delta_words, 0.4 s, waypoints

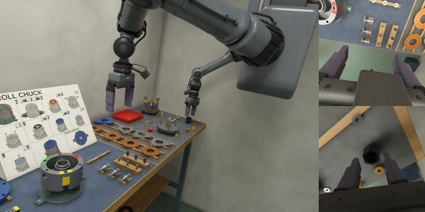R 278 457 1473, 0 100 0, 79 0 62, 48. L -114 246 787, 0 100 0, 48 0 88, 94. Base. Camera 1376, 4 28 96, 99 -14 0

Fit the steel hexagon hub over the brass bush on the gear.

R left 1 down 25 L right 0 B500500500
